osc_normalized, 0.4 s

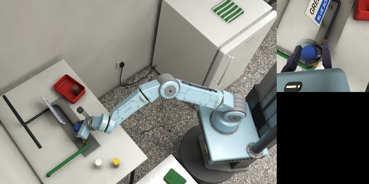R 847 -15 107, 70 -36 -62, -45 -89 0, 54. Base. Camera 707 642 1583, -11 -48 -87, -99 13 5

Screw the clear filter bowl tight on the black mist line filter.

[-0.066, 0.023, -0.002, 0.001, 0.000, -0.664, -0.23, 0.000, 0.000, 0.000]
